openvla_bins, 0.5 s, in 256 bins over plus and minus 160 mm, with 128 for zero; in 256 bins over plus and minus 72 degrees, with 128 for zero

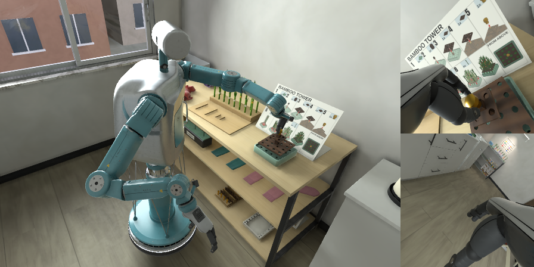R 7 374 899, -3 82 57, 72 41 -55, 96, tips 15 -12 123, 21 106 124, 4 106 125. L 419 -19 1301, -2 82 57, -61 44 -65, 15, tips 15 -26 124, 15 -68 126, 6 -44 74. Base. Camera 879, 2 -82 -57

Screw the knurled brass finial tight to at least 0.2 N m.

128 128 128 128 128 128 255 128 128 128 128 128 128 128 128 128 128 128 128 128 128 128 0 129 117 125 130 140 124 128 128 126 128 128 128
